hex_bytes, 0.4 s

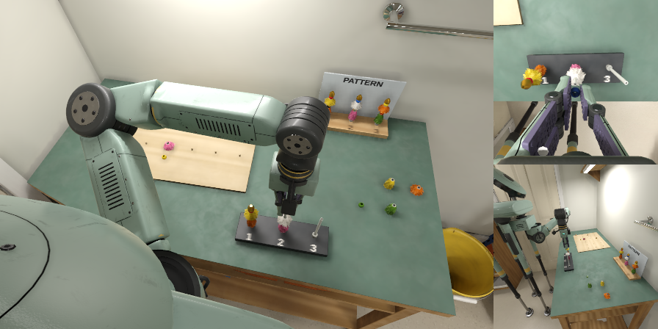R 75 577 298, 0 100 0, 98 0 -22, 12. Base. Camera 738, -2 82 57, 100 2 0

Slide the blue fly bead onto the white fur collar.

8087FE8C0800800800FFF800800800
